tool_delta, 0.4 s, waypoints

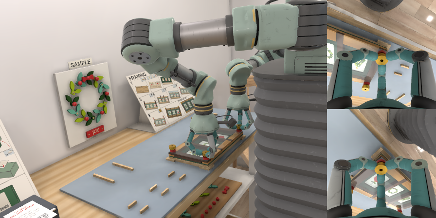R 266 441 1113, -1 100 0, -35 0 -93, 20, tips 0 -19 131, 16 8 131, -15 7 131. L 102 437 893, 0 100 0, 28 0 -96, 20, tips 0 19 132, 15 -8 132, -16 -8 132. Base. Camera 492, -3 28 96, 100 9 0

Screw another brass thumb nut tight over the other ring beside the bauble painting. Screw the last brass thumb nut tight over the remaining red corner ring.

R499500501500500481504t500498500i502501500m498501500 L500500501500500480504t500502500i502499500m498499500 B500500500
